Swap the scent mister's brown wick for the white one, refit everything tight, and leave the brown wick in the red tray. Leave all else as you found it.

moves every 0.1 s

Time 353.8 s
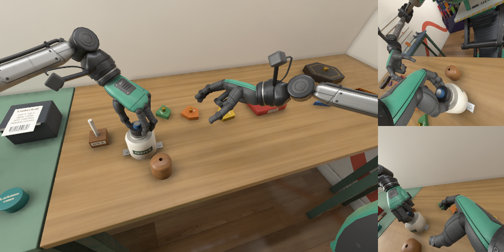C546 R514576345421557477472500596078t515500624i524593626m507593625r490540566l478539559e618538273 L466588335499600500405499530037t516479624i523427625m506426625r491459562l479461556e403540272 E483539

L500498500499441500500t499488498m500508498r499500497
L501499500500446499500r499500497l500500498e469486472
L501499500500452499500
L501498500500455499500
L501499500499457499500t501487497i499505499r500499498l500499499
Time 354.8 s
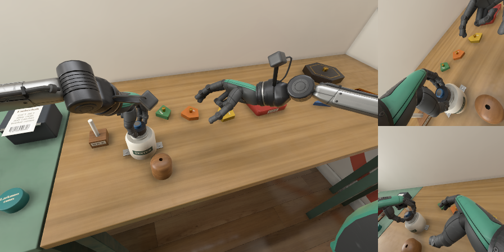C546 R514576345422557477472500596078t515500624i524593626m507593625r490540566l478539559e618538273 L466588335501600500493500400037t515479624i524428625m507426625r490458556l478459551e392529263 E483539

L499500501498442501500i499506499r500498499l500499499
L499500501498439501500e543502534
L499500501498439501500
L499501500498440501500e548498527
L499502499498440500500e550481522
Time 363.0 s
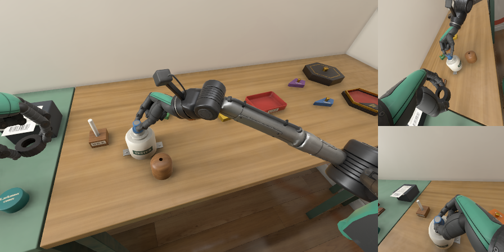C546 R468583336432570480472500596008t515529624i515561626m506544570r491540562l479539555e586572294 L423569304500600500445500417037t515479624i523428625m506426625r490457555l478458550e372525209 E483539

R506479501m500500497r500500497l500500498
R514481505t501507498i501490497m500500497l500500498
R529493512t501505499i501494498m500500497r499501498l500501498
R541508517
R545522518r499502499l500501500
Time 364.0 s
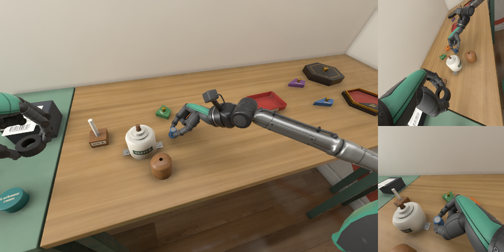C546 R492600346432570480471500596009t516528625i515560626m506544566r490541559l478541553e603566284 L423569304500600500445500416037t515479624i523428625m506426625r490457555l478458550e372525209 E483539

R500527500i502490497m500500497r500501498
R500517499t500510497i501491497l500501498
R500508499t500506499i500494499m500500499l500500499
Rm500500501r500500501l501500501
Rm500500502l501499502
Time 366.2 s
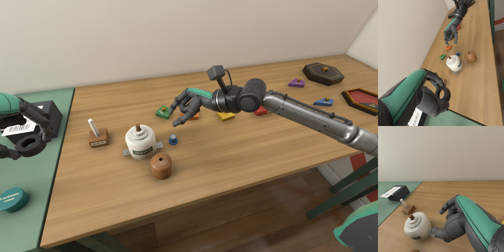C546 R492586345430568480472500596022t515521625i515573626m506543574r490539565l478540558e604561285 L423569304500600500445500416037t515479624i523428625m506426625r490457555l478458550e372525209 E483539

R461484483497500510500
R464495485497500509500
R474499489498500507500
R487500494 Lt501490498i500503499m500506498
hold
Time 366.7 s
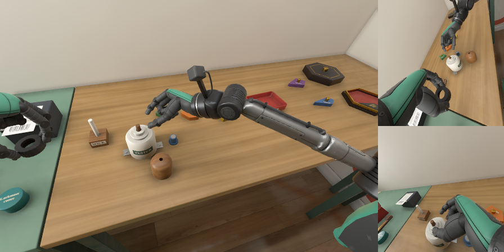C546 R476581339421557477472500596022t515521625i515573626m506544574r490540566l479539559e596569288 L423569304500600500445500417037t515480624i523429625m507427625r490457555l478458550e372525209 E483539

R500500500
hold
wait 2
R495503498
R489507497
R485510496
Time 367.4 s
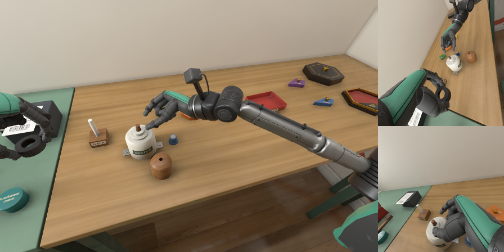C546 R475582339421557477472500596022t515521625i515573626m506544574r490540566l479539559e594571288 L423569304500600500445500417037t515480624i524428625m507427625r490457555l478458550e372525209 E483539

R484511495
R488511496
R492509497
R496505499
hold
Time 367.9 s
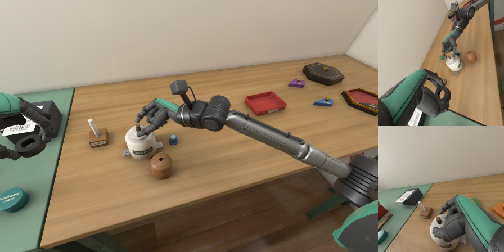C546 R468588337422558477472500596022t515521625i515573626m506544574r490540566l479539559e589576288 L423569304500600500445500416037t515480624i524428625m507427625r490457555l478458550e372525209 E483539

hold
Rt500504500i500497500
Rt500507500i500494500
hold
Rt500506500i500494500
Rt500506500i500494500
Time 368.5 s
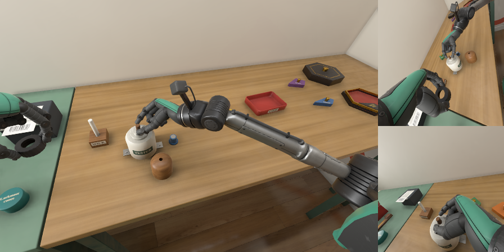C546 R468588337421558477472500596012t515528625i515567626m506544574r490540566l479539559e589576288 L423569304500600500445500416037t515480624i524428625m507427625r490457555l478458550e372525209 E483539

Ri500494500
Rt500506500i501494500
Rt500506500i501494500
Rt500506500i501494500
Rt500503499i500497499
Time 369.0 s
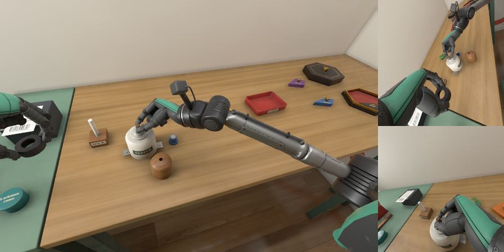C546 R468588337421557477472500596001t516535625i516559626m506544574r490540566l479539559e589576288 L423569304500600500445500417037t515480624i524428625m507427625r490457555l478458550e372525209 E483539

Rt500507497i501494497m500500499r500500499l500500499
Rt500511496i501490496m500500497r500500497l500500498
R500498499t501513496i502488496l501500497
R500490499t501512496m500500497r500500497
R501480500m500500497r500500497l501501497e501491507
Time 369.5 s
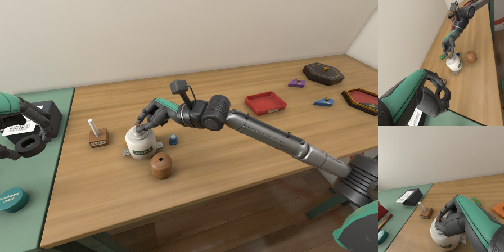C546 R468587337422558477472500596000t515536625i516558625m506544571r491540564l479539557e589576289 L423569304500600500445500417037t515480624i524428625m507427625r490457555l478458550e372525209 E483539

R501472500m500500497
R500469500m500500497r500500497l500500498
R500468500m500500497r500500497l500500498
R500468501
R500471500m500500497r499501498l500501498
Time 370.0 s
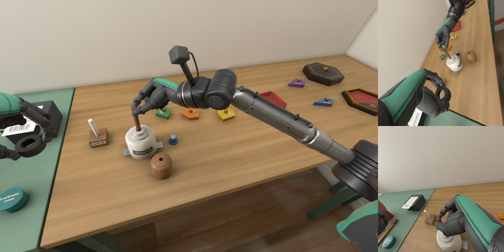C546 R468572337421557477472500596000t515536624i516558626m507544567r491540559l479540553e589571293 L423569304500600500445500416037t515480624i524428625m507427625r490457555l478458550e372525209 E483539

R500476500
R500486500
R500495500m500501498r500501499l500501499
hold
hold
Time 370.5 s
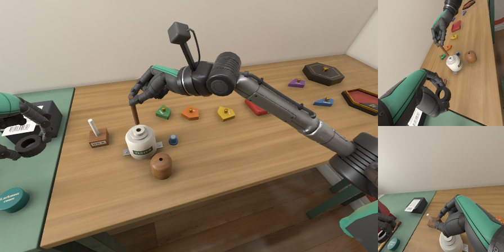C546 R468564337421557477472500596000t515536624i516558626m507545563r490541557l478541551e588569296 L423569304500600500445500417037t515480624i524428625m507427625r490457555l478458550e372525209 E483539

R509501505501499497500r500501499
R520502510502499493500
R532503517504500489500
R540504521505500486500
R545505523505499484500
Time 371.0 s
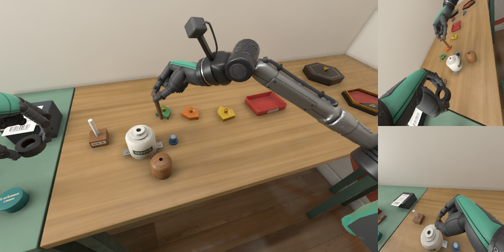C546 R481566343431569480471500596000t515536624i516558626m507545563r490542556l478541551e594562294 L423569304500600500445500417037t515480624i524428625m507427625r490457555l478458550e372525209 E483539

R546506524505499483500
R546505524506500483500
R546505524506500483500e515480495
R546505524506499483500
R545506524505499483500
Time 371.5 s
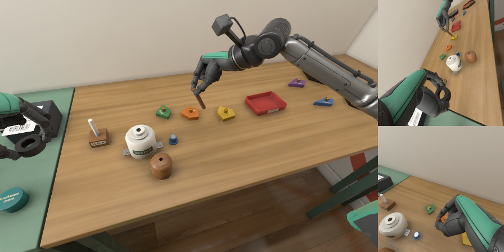C546 R507569356455589487470499595000t515536624i516558626m507545563r490542556l478541551e603552291 L423569304500600500445500416037t515480624i524428625m507427625r490457555l478458550e372525209 E483539

R545507524505500483500 Lt502489499
R545506524506500483500
R545506524506499483500
R545506523505499484500
R545506523506500484500
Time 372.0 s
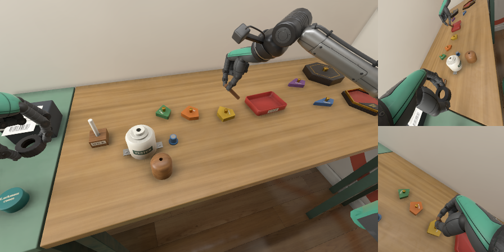C546 R532573369484599495469500595000t515536624i516558626m507545563r490542556l478541551e606548289 L423569304500600500445500416037t517480625i524428625m507427625r490457555l478458550e372525209 E483539

R545507524506500483500 Lt499490498m499506499
R545508524506499483500
R545510523505499484500
R544514523505500486500
R542518522505500487500
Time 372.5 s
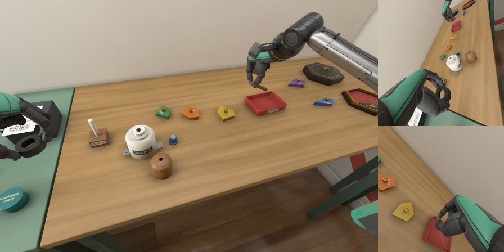C546 R560579382515599505468500595000t515536624i516558626m507545563r490542556l478541551e608546288 L423569304500600500445500416037t516479625i524428625m506427625r490457555l478458550e372525209 E483539

R539524520504500490500
R535528518503500493500
R526525514502500496500e501501498
R516520508
R508510504
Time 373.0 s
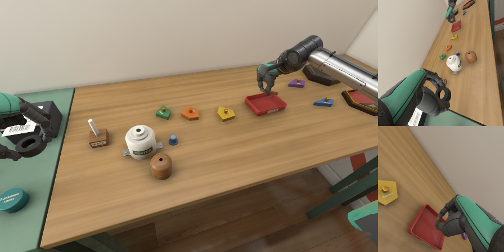C546 R575592390524597508468500595000t515536624i516558626m507545563r490542556l478541551e608547287 L423569304500600500445500416037t516479625i524428625m506427625r490457555l478458550e372525209 E483539

hold
hold
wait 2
R500500499
R499505500t502511497r499501499 Lt498490498m500507498
R498513501
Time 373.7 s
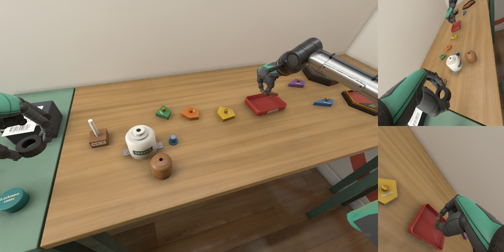C546 R575593390524597509468500595000t516536624i516558626m507545563r490542556l478541551e608548287 L423569304500600500445500417037t516480625i524428625m506427625r490457555l478458550e372525209 E483539

R498520501
R499524500
R499523500
R500518500
R500514500
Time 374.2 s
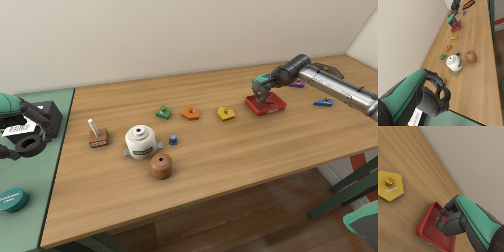C546 R574603390524597508468500595001t516536625i516558626m507545563r489543556l478541551e607551287 L423569304500600500445500417037t514480625i524428625m506427625r490457555l478458550e372525209 E483539

R500513499 Lt501489498
R500511499t501506498i501494498
Rt501500500i500499500
Rt500499500i500501500
Rt500499500i500502500
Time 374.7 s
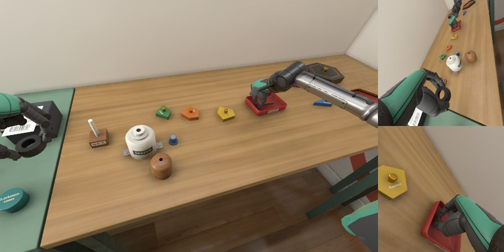C546 R574608390524597508468500595003t516534625i516559626m507545563r489543556l478541551e606553287 L423569304500600500445500416037t515480625i524428625m506427625r490457555l478458550e372525209 E483539

R500499500t500498500i500502500
Rt500497500i500503500
Rt499492500i499508500m500498503r500500503l500500502
Rm500499504r500499504l500499503
Rm500499507r500498507l501498506
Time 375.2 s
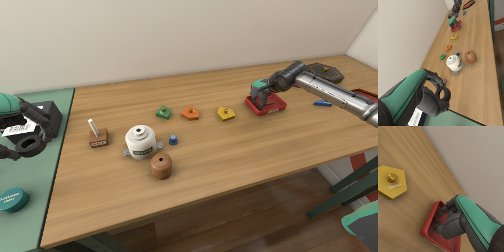C546 R574608390524597508468500595013t515527625i516567626m507544565r490542558l478541553e606553287 L423569304500600500445500416037t515480625i524428625m506427625r490457555l478458550e372525209 E483539

hold
Rr500501503l500500503
R500496500m500500502r500500502l500500502
R500487500m500500502r500500502
R500474500m500500502
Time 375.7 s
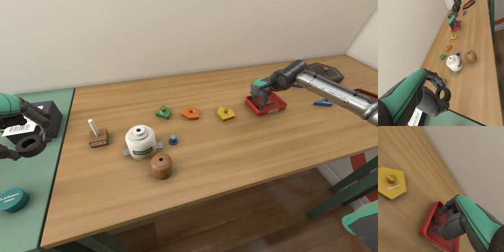C546 R574606390524597508468500595015t515526625i515568626m507543571r490541564l478539558e607552287 L423569304500600500445500417037t515480625i524428625m506427625r490457555l478458550e372525209 E483539

R500460500m499500502l501500501
R499451500t500498500i500502500m499500502r500499501
R498447499499501501500t500497500i500503500
R491449497499501503500
R477459492497500507500
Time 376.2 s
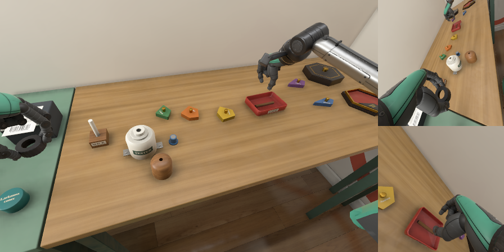C546 R572581390522597508469500595019t515523625i515571626m506543574r490540566l479539559e607547288 L423569304500600500445500416037t515480625i524428625m506427625r490457555l478458550e372525209 E483539

R464472487496500511500e496495507
R456484485495500513500
R452493483495501515500
R450498483495501516500
R451501483495500515500
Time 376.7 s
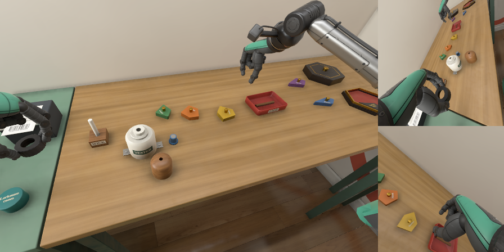C546 R548573382498600500470499595020t515523625i515571626m506543574r490540566l479539559e605547291 L423569304500600500445500417037t515480625i524428625m506427625r490457555l478458550e372525209 E483539

R451501483495500515500
R451502482495500516500
R451501483495500516500
R452501483494501516500e490509506
R451501483494501516500
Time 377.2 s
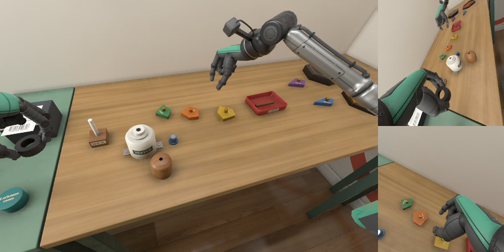C546 R521574373470595491470500595020t515523625i515571626m506543574r490540566l479539559e600552295 L423569304500600500445500416037t515480625i524428625m506427625r490457555l478458550e372525209 E483539

R451502483495500515500
R451502482495500515500
R451502483495500516500
R451501483495500516500
R451502482495501515500
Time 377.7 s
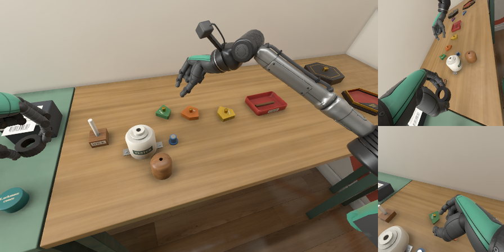C546 R496574365447584484470500595020t515523625i515571626m506543574r490540566l479539559e592561298 L423569304500600500445500416037t515480625i524428625m506427625r490457555l478458550e372525209 E483539

R451503482496501515500
R450504482496500515500e479518503
R450506483496500513500
R451507484496501511500
R451510483497501509500
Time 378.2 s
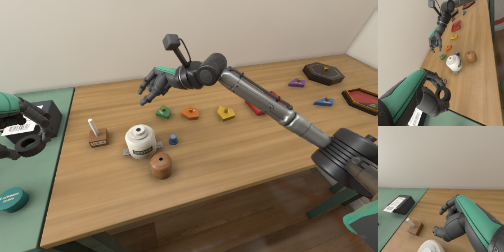C546 R466576355427565478471500596020t515523625i515571626m506543574r490540566l479539559e579571299 L423569304500600500445500417037t515480625i524428625m506427625r490457555l478458550e372525209 E483539

R451512483498500508500
R452515484499500506500
R457515487499501503500
R467513489
R478509492500500501500
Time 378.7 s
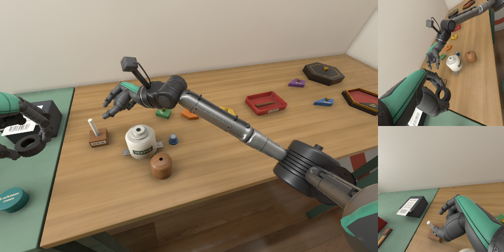C546 R442584347422558476472501596020t515523625i515571626m506543574r490540566l479539559e562579299 L423569304500600500445500416037t515480625i524428625m506427625r490457555l478458550e372525209 E483539

R490505496
hold
hold
Lt502489498
hold
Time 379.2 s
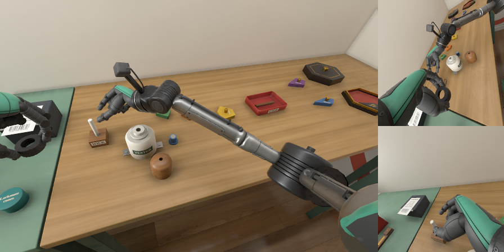C546 R440585346421557476471500596020t515523625i515571626m506543574r490540566l479539559e559580298 L423569304500600500445500417037t515480625i524428625m506427625r490457555l478458550e372525209 E483539

hold
R496502499
R491506497e494500500
R487509495
R485511495 Lt499489498i499504500
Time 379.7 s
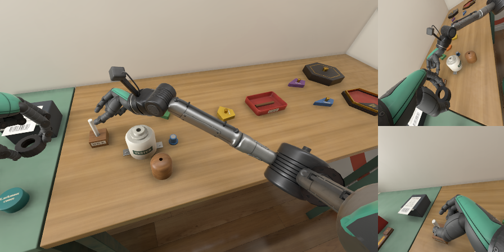C546 R437587346421557476471500596020t515523625i515571626m506543574r490540566l479539559e557581298 L423569304500600500445500416037t516479625i524428625m506427625r490457555l478458550e372525209 E483539

R487512495 L500500500
R491510497
R495507498
hold
hold
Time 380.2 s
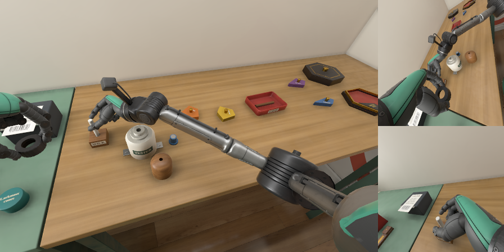C546 R432592344421557476471500596020t515523625i515571626m506543574r490540566l479539559e553583297 L423569304500600500445500416037t516479625i523428625m506427625r490457555l478458550e372525209 E483539

Rt500504499i499497499
Rt500508499i500493499
Rt500507500i500494500
Rt500504500
Rt500503500i500496500
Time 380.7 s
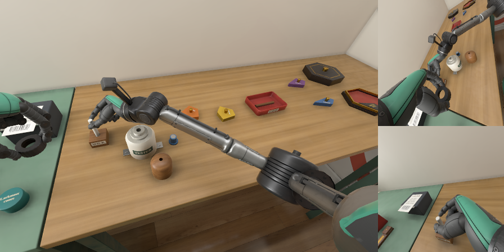C546 R432592344421557476471500596009t515530624i515565626m506543574r490540566l479539559e553583297 L423569304500600500445500417037t516479625i523428625m506427625r490457555l478458550e372525209 E483539

Rt500504500i500495500
Rt500504500i500495500
Rt500504500i500495500
Rt500504500i501494500
Rt500505500i501494500 Lt499490498
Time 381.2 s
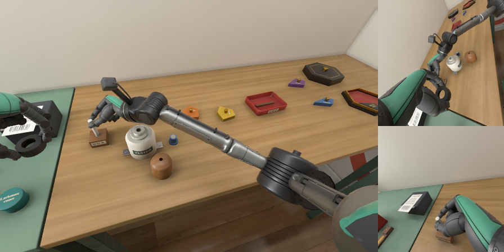C546 R432592344421557476471500596002t515534625i516559626m506543574r490540566l479539559e553583297 L423569304500600500445500417037t516479625i523428625m506427625r490457555l478458550e372525209 E483539

Rt500503499i501496499
Rt501508497i501493497m500500498r500500498l500500498
Rt501512495i502489495m501500497r500500497
R500493500l501500497
R500483500t501512496i502488496m500500497r500500497
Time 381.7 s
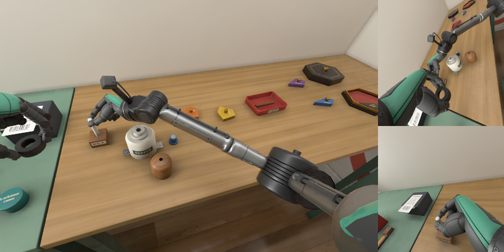C546 R432591344421557476471500596000t515536624i517557625m507543571r490540563l479539557e553582297 L423569304500600500445500417037t515480624i523428625m506427625r490457555l478458550e372525209 E483539

R500475500m500500497r500500497l501501498
R500470500i501488496m500500497l500500498
R501462500m500500497r500500497l500500498
R503454499e498483514
R514456497m500500497r500501497l500501498
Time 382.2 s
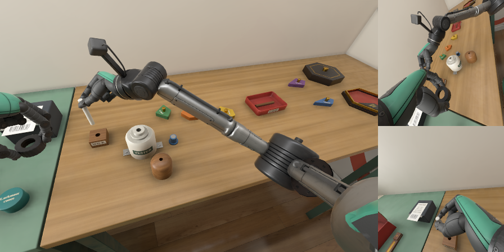C546 R433571344421557476471500596000t515536624i516557625m506544567r490540559l479540554e552577302 L423569304500600500445500417037t515480624i523428625m506427625r490457555l478458550e372525209 E483539

R530464494
R543478491
R550491490m500501498r500501499l500501498
R552500490
R551502490
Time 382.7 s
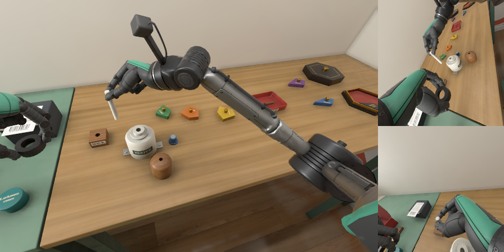C546 R457563339421557477472500596000t515536624i516557625m507545564r490541557l478541551e570575300 L423569304500600500445500417037t515480624i523428625m506427625r490457555l478458550e372525209 E483539

R542502491m500501499r500501499
R531502493e533493488
R518502496
hold
R501500500
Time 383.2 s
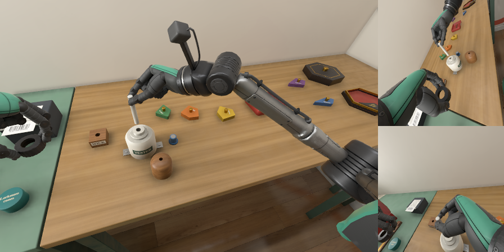C546 R468563336421557477471500596001t515536624i516557625m507545563r490542556l478542551e585573294 L423569304500600500445500416037t515480624i523428625m506427625r490457555l478458550e372525209 E483539

hold
hold
hold
R500506500
R499511500
R499513500
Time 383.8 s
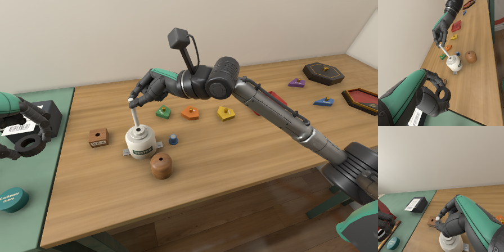C546 R468566337421557477471500596001t515536624i516557625m507545563r490542556l478542551e585574293 L423569304500600500445500417037t515480624i523428625m506427625r490457555l478458550e372525209 E483539

R500510500
R500508500
R500508500
R500508500
R500506500
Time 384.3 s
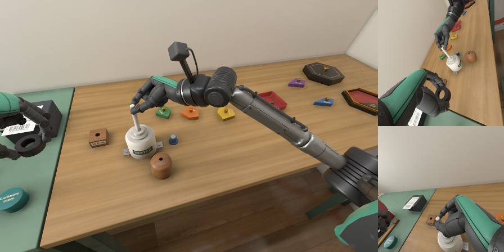C546 R468571337421557476471500596001t515536624i516557625m507545563r490542556l478542551e586575292 L423569304500600500445500417037t515480624i523428625m506427625r490457555l478458550e372525209 E483539

R500503500
hold
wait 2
R500508500
R501517500
R501523499
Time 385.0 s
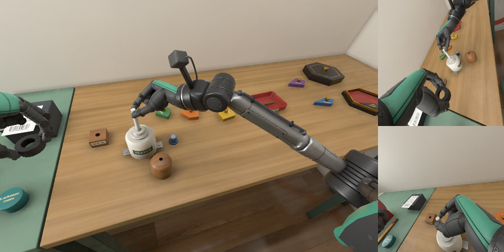C546 R468575337421557476471500596001t515536624i516557625m507545563r490542556l478542551e586576290 L423569304500600500445500417037t515480624i523428625m506427625r490457555l478458550e372525209 E483539

R501524500
R500523500
R500521499
R500516500
R500512500t501509498i501491497r500501500
